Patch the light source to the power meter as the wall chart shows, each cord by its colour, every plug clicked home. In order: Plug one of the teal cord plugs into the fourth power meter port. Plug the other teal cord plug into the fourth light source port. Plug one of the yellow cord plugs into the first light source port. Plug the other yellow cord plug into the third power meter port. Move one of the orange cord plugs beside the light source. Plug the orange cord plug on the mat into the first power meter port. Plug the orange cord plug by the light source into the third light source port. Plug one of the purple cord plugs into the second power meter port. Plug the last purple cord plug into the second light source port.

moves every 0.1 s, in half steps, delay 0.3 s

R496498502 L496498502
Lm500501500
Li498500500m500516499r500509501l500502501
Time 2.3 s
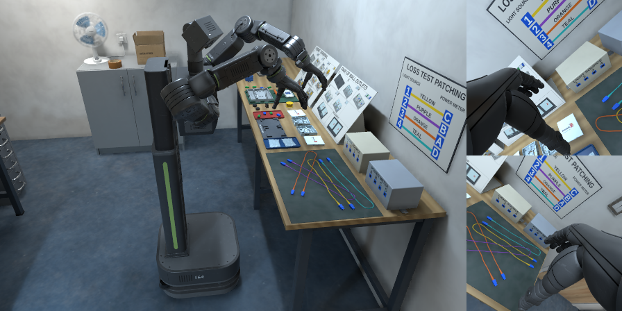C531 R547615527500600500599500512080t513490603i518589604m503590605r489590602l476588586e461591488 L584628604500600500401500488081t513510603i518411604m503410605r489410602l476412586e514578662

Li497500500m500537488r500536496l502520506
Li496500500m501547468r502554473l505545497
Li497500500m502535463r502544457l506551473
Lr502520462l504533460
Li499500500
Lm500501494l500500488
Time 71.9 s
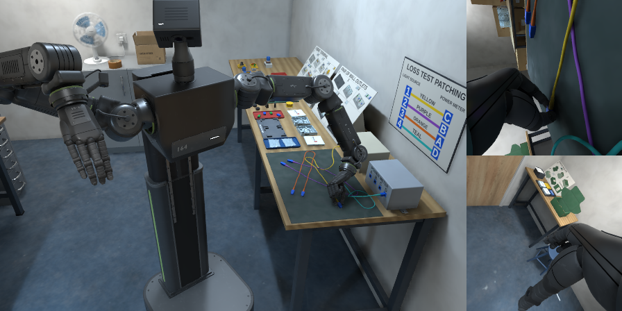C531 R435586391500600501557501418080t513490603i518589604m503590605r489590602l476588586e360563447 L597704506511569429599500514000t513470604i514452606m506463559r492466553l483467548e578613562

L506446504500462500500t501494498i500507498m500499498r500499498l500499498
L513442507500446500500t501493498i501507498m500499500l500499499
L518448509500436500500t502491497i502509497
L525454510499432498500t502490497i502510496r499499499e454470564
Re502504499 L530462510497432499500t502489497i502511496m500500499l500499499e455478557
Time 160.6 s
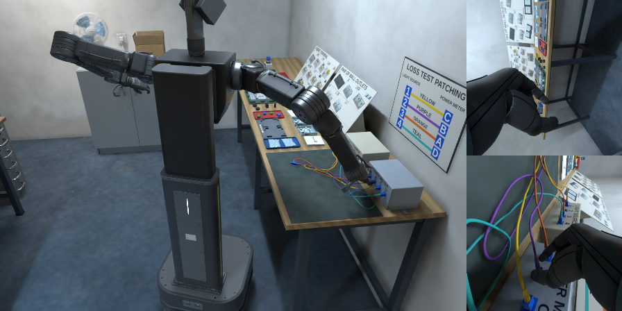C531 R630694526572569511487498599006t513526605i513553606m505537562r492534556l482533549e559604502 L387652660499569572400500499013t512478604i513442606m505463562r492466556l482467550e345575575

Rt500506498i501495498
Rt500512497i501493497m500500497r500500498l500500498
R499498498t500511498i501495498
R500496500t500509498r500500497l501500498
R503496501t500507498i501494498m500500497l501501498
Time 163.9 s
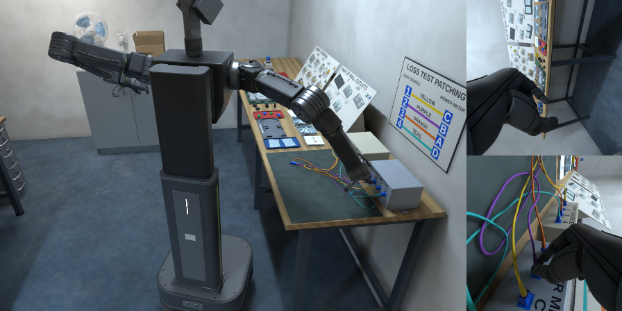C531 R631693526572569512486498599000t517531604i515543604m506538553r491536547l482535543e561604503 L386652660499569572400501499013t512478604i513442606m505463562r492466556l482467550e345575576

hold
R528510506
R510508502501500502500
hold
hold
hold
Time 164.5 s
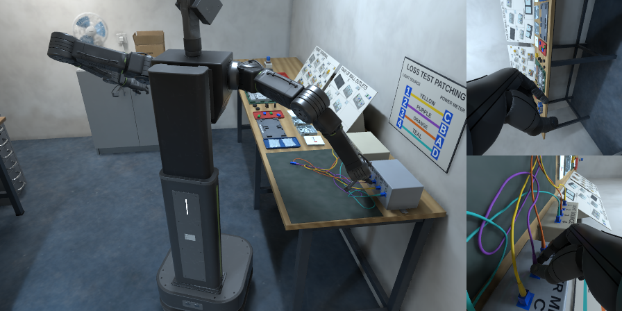C531 R631692526572569512486497599000t517531604i516543604m506538553r491536547l482535543e562604503 L386652660500569572400501499013t512478604i513442606m505463562r492466556l482467550e345575576

hold
R508506503t499513495i501490495
R505506502t500503499i500497499
R504506503t500499500i500501500
R501504502t500498500i500501500
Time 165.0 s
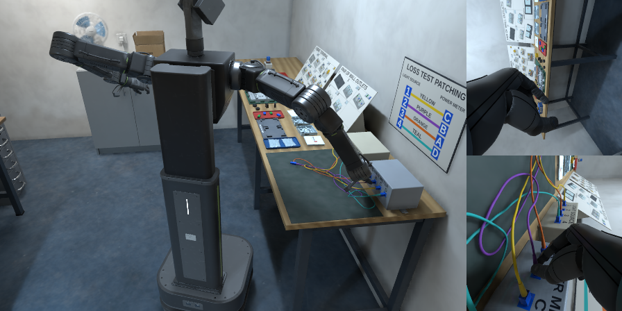C531 R630693526571569512486497599000t516531604i515543604m506538553r491536547l482535543e561603503 L386652660499569572400500499013t512478604i513442606m505463562r492466556l482467550e345575576

R498496501t500498500i500502500
R495486503t500498500i500503500
R485472506497494499500t499494500i499508500m500499502r500500501l500500501
R471462510499486498500t497493500i498512501m500500505r501497503l500500503
R462462517500470500500i498509501m500500506r500499504l500499503
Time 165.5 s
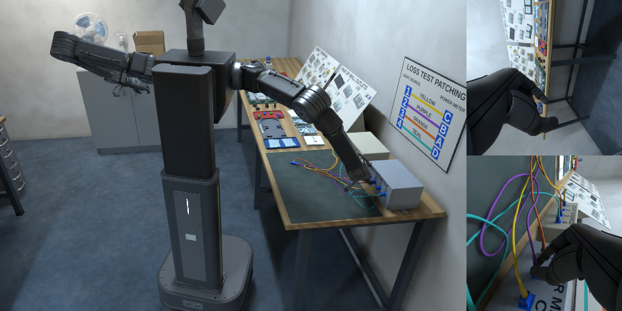C531 R630693526571569512486497599000t517529605i515545605m506538553r491536547l482535543e560603502 L387652661499569572400500499013t512478604i513442606m505463562r492466556l482467550e345575575

R456468523500454500500m500500505r500498504l501498504
R453476531498440501500m500500504r500500505l500499503
R450480534498432501500t499499500i499501500m500500502l500500501
R449484540498430501500m500500502l500500501
R446488543500430500500r500500502l500500501
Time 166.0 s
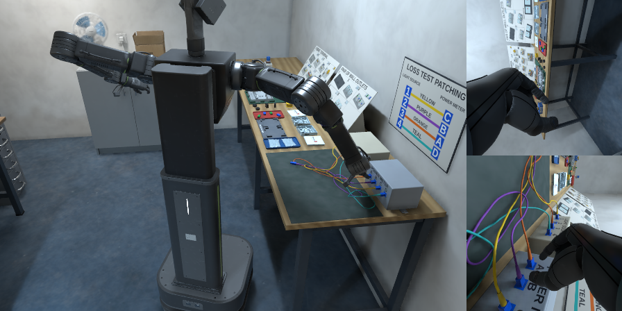C531 R624686528569569522472498596013t514522605i513557605m506537558r491534551l482534546e559595502 L387652660499569572400500499013t512478604i513442606m505463562r492466556l482467550e345575575

R444492544500430500500
R443494547500428500500m500500501l500500501
R444496549499428503500
R443498552499428503500l501499501
R446500552498430501500
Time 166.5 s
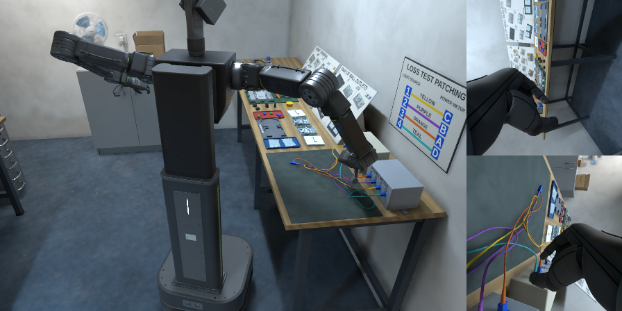C531 R612682538550569552429499570014t513521605i512558605m506537561r492534555l481534549e566591508 L387652661499569572400500499013t512478604i513442606m505463562r492466556l482467550e345575575

R446502552500430500500
R446504552500430500500
R445504555500430500500
R445506555500430500500
R447508554500430500500
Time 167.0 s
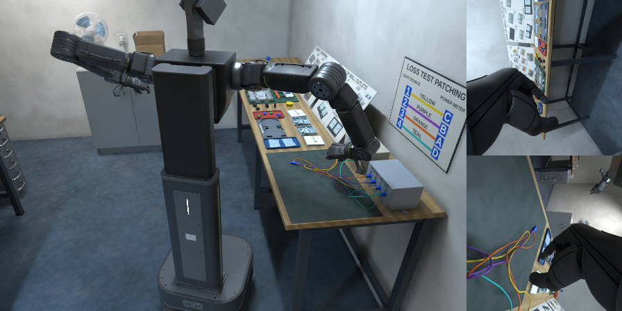C531 R599682549517570569403499524014t513521605i512558605m506537562r492534556l482533550e574589516 L387652661499569572400500499013t512478604i513442606m505463562r492466556l482467550e345575575

R449512553500430500500
R450514555500430500500
R451516554500432500500
R453518553500432500500
R454520551500432500500
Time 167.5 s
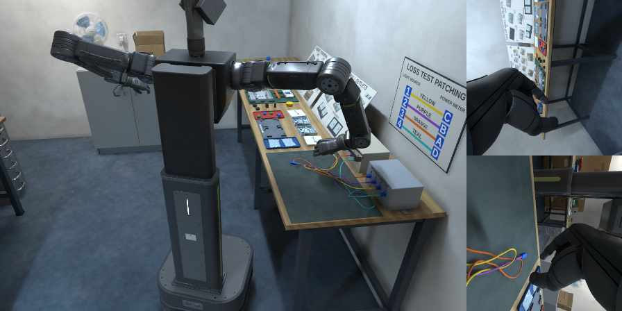C531 R586683561480570569404500472014t513521605i512558605m506537562r492534556l482533550e582589526 L387652661499569572400500499013t512478604i513442606m505463562r492466556l482467550e345575575

R458522549500432500500
R463524542500436500500
R469526536500444500500
R474534529500460500500
R480538522500474500500
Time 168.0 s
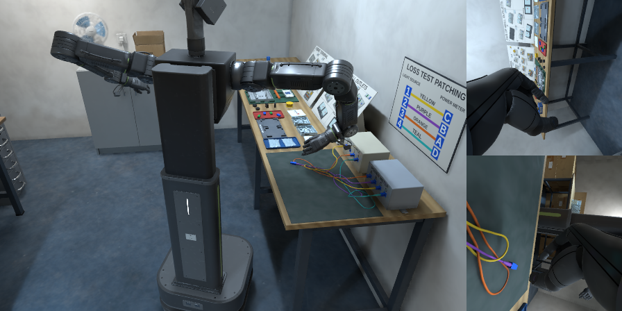C531 R575688571448570549431500428014t513521605i512558605m506537562r492534556l482533550e588594537 L387652661499569572400500499013t512478604i513442606m505463562r492466556l482467550e345575575

R486530512
hold
hold
hold
R500498500
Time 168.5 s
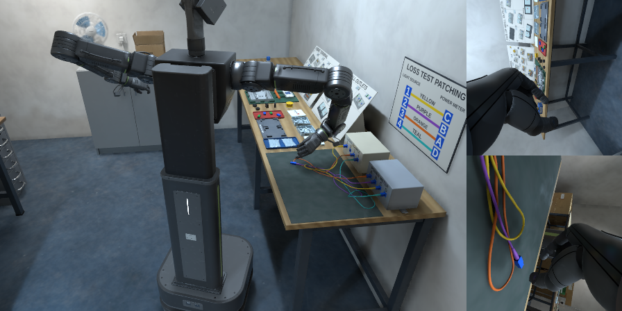C531 R570695577436570532455499411014t513521605i512558605m506537562r492534556l482533550e592602546 L387652661499569572400500499013t512478604i513442606m505463562r492466556l482467550e345575575

R497500499
R484502499500496500500
R468508499500494500500
R463516503502492499500
R467526506502492499500
R476530506502492499500
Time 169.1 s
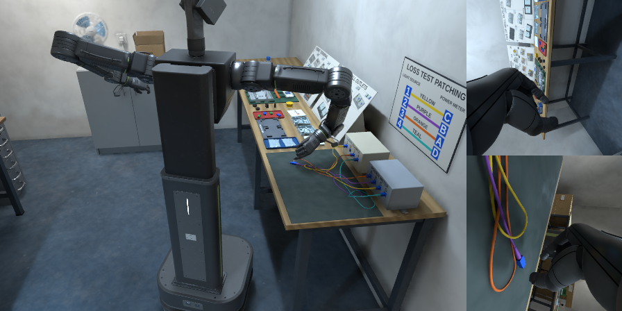C531 R568696577435570531456499410014t513521605i512558605m506537562r492534556l482533550e592602546 L387652661499569572400500499013t512478604i513442606m505463562r492466556l482467550e345575575

R484530504500494500500
R490528503500496500500
R498522501
R505514497
R514506493
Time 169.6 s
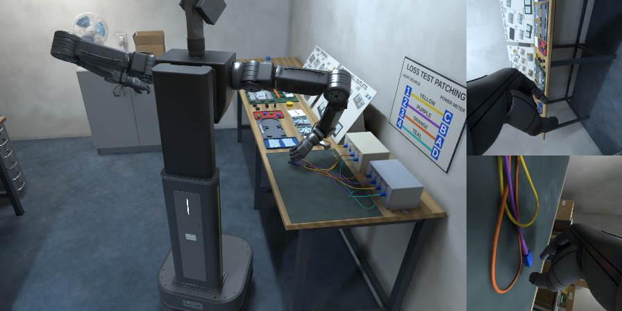C531 R562701578434570528461500408014t513521605i512558605m506537562r492534556l482533550e593606550 L387652661499569572400500499013t512478604i513442606m505463562r492466556l482467550e345575575

R520502490
R522500491
R522500491
R521500494
R513498495
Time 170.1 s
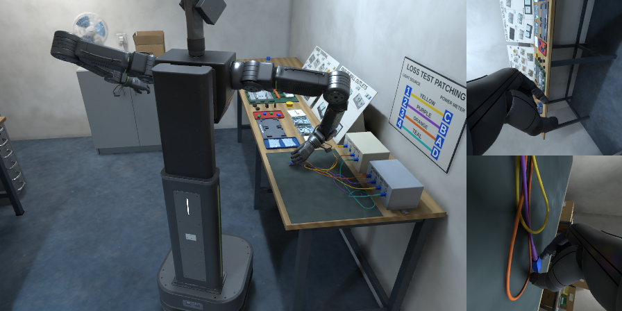C531 R564704577434570528461500408014t513521605i512558605m506537562r492534556l482533550e593608551 L387652661499569572400500499013t512478604i513442606m505463562r492466556l482467550e345575575

hold
hold
hold
hold
hold
R499500498
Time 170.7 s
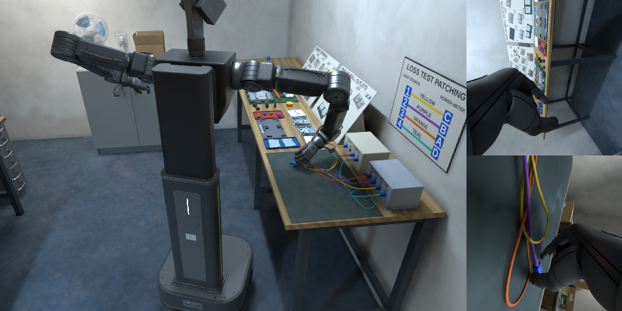C531 R568704576434570528461500408014t513521605i512558605m506537562r492534556l482533550e593608551 L387652661499569572400500499013t512478604i513442606m505463562r492466556l482467550e345575575

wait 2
R497500499t500505500i500494500
hold
R497502499t500505500i501494500
Rt500505500i501494500
Rt500505500i501494500
Rt500505500i501493500
Rt500505500i501492499
Rt500506499i501492498r500500499
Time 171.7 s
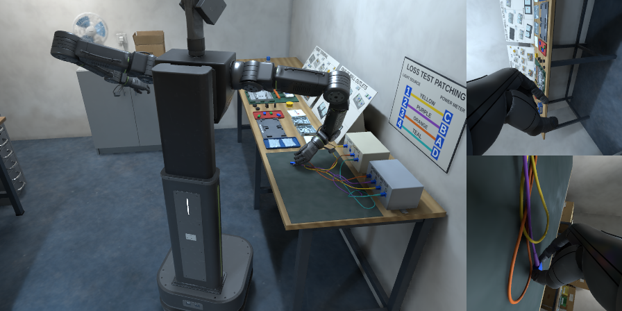C531 R567704575434570528461500408006t512526605i513552606m506537562r492534556l482533550e593608551 L387652661499569572400500499013t512478604i513442606m505463562r492466556l482467550e345575575

Rt501512496i502486495m500499498r500500498l500501499
Rt502516495i503482494m500500497r500500497l501500498
Rl501500498
Rm500500497r500500498l501500498
Rm500500497r500500498l500500498
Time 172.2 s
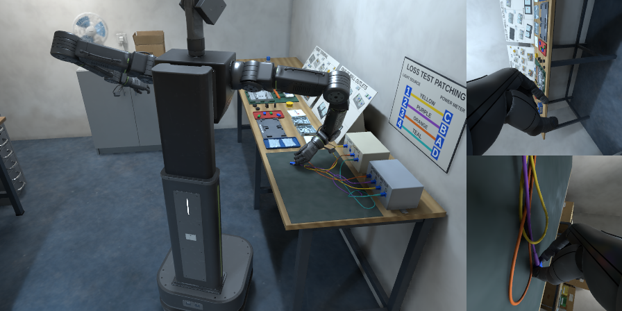C531 R567704575434570528461500408001t512529605i513549607m506537562r492534555l482533550e593608551 L387652661499569572400500499013t512478604i513442606m505463562r492466556l482467550e345575575

R500500500t502516495i503482494r500500498l500500498
R501488502
R503472501500502500500m500500498r500500498l500500498
R507458501500516500500t502515495i503485495m500500498r500500498
R509450500500532500500t501514496i502487496m500500498r500500498
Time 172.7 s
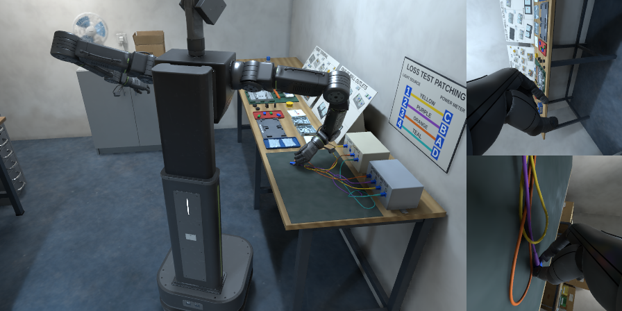C531 R567704575434570528461500408001t512529605i513548607m506537557r492534552l482533546e593608551 L387652661499569572400500499013t512478604i513442606m505463562r492466556l482467550e345575575

R515448499500550500500t502516495i502486495m500500498r500501498l500501499e486452446
R520448499500562500500t502517495i501484494m500501498e480454438
R527452500501568502500l500501499e477454442
R530456501501568502500r499501499l500501499e475460443
R532460501502568499500e474460450
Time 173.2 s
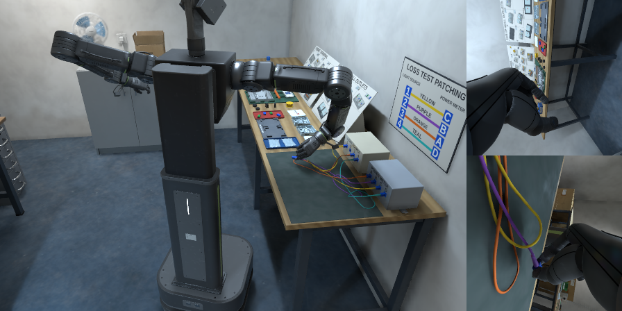C531 R569695576439570538447500415001t511528606i514546606m506537554r492534549l482533544e591601545 L387652661499569572400500499013t512478604i513442606m505463562r492466556l482467550e345575575

R534466505502568499500t503516495i503486495e473464451
R534470505500570500500t503514496r500501499
R537474506500570500500t503515495
R538478508500570500500t503516495i500484494
R538480508502568499500t504517495
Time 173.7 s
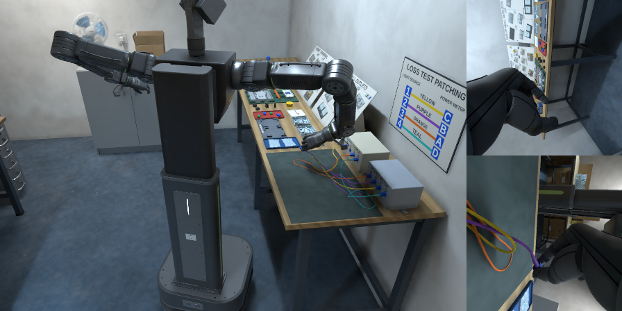C531 R576686577466570563412501452001t511528606i514547606m506538553r491535548l482535543e586592533 L387652661499569572400500499013t512478604i513442606m505463562r492466556l482467550e345575576

R540484509502568499500
R540486509502568499500
R541490510500570500500
R541492510500570500500
R542494512502568499500
